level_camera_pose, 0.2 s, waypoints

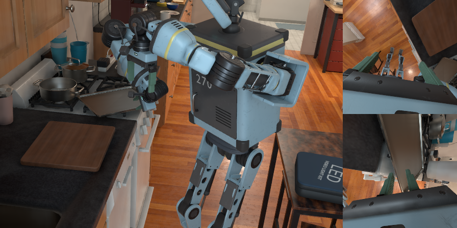R -105 805 1759, -42 62 67, -33 -79 52, 32. L -71 543 1358, 0 100 0, -62 0 78, 110. Camera 876, 3 43 90, 100 -6 0
R474701690458562567467421552032 L482636589500600500438500578110

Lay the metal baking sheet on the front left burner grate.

R475694688462570561463428559072
